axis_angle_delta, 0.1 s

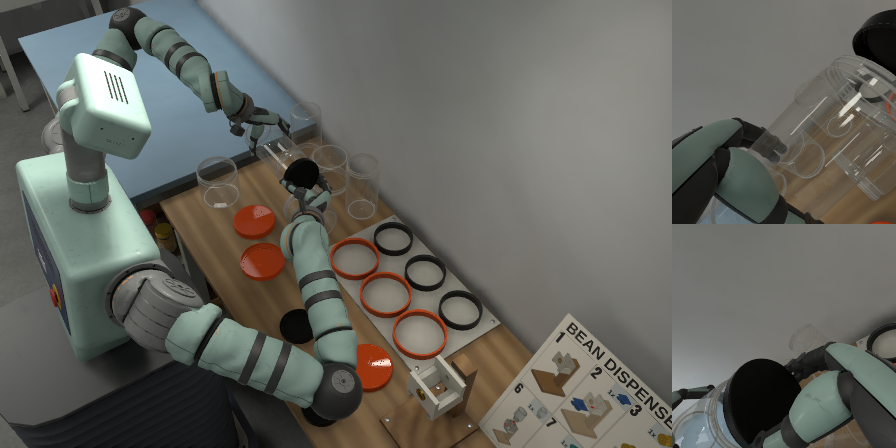R 472 -21 246, 1 100 -5, 94 -2 -35, 77, tips 12 -4 105, 17 87 105, 3 84 105. L 475 124 237, 0 -5 -100, -100 -1 0, 70, tips 13 3 104, 17 -81 105, 3 -78 105. Base. Camera 7 -872 1173, 37 57 -74, 84 -54 0

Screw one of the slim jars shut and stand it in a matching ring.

right position: 0.0 0.5 0.0; rotation: 1.00 -0.06 0.00 1.1; gripper: 6.2; thumb: 0.2 4.7 -0.4; index: -0.1 -3.4 0.2; middle: 0.1 -1.6 -0.1
left position: 0.0 0.0 0.0; gripper: 5.6; thumb: 0.2 -4.7 -0.4; index: -0.1 2.7 0.0; middle: 0.0 2.4 -0.4
base: 0.0 0.0 0.0
